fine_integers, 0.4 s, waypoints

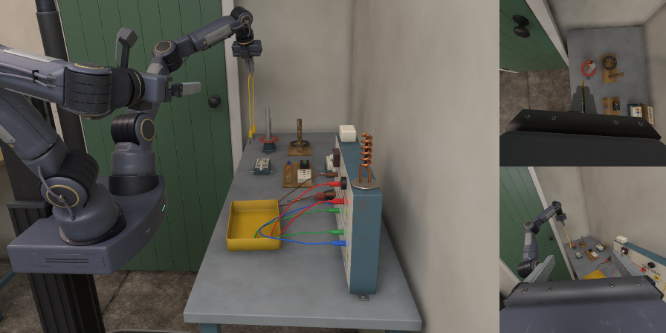R 329 -204 486, 32 94 -13, 93 -34 -12, 110. L 396 683 384, 7 40 -91, 99 -16 0, 2. Base. Camera 591 -1048 625, -12 93 -36, 99 11 -5
32856,-20379,48623,-15964,-10058,-12905,11000,39574,68330,38412,-21569,-18411,-4614,213,0,0,0

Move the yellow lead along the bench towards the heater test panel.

32900,-20428,48597,-15956,-10067,-12908,11000,39608,68292,38404,-21568,-18419,-4600,24,41,-10992,24
